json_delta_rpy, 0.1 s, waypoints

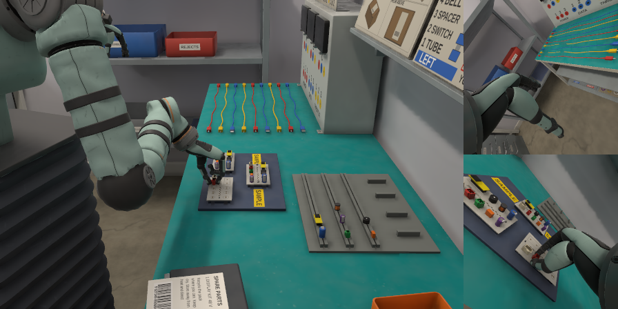R 309 -353 31, 1 -5 -100, 34 -94 5, 1, tips 13 29 104, 13 49 105, 5 37 58. L 554 83 255, 0 0 -100, -100 0 0, 81, tips 13 10 103, 18 -89 104, 3 -89 105. Base. Camera -493 -743 511, 84 35 -42, 38 -92 -2

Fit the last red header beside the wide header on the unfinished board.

{"right": {"position": {"x": -0.3, "y": -0.5, "z": 0.3}, "rotation": {"roll": 0.4, "pitch": -0.1, "yaw": -0.1}, "grip": 0.04, "thumb": {"thumb_x": 0.0, "thumb_y": -1.0, "thumb_z": 0.0}, "index": {"index_x": 0.0, "index_y": 1.1, "index_z": 0.0}, "middle": {"middle_x": -0.1, "middle_y": -0.2, "middle_z": 0.6}}, "left": {"position": {"x": -0.7, "y": -0.4, "z": -0.9}, "rotation": {"roll": 0.0, "pitch": -0.1, "yaw": 0.0}}, "base": {"forward": -0.2, "left": 0.2, "turn_left": 0.0}}
